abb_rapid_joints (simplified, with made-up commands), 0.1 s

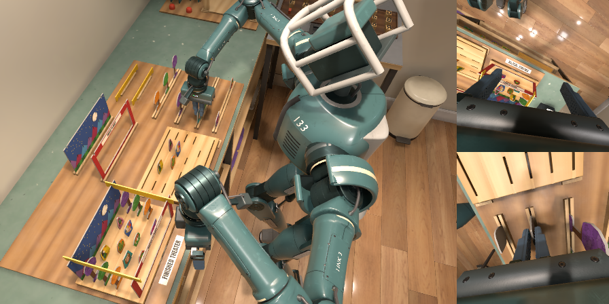R joints 102 59 -119 116 -92 71 -20, 398 -263 69, 0 0 -100, 97 -25 0, 10. L joints 123 71 -92 114 -67 112 -133, 350 327 328, 0 0 -100, 0 100 0, 110. Torso joints 375. Base. Camera 314 617 1046, -2 -58 -81, -100 -1 4
T_ROB_R: MoveAbsJ [101.9,59.1,-118.6,115.9,-92.4,70.9,-19.6], v10, fine, tool0;
T_ROB_R: g_MoveTo 9.6;
T_ROB_L: MoveAbsJ [123.3,71.1,-91.7,113.9,-66.9,112.3,-132.7], v10, fine, tool0;
T_ROB_L: g_MoveTo 110.0;
Set_torso [374.5];
Set_base [0.0,0.0,0.0];

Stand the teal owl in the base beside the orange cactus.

T_ROB_R: g_MoveTo 0.0;
Set_base [-0.2,-0.1,0.0];
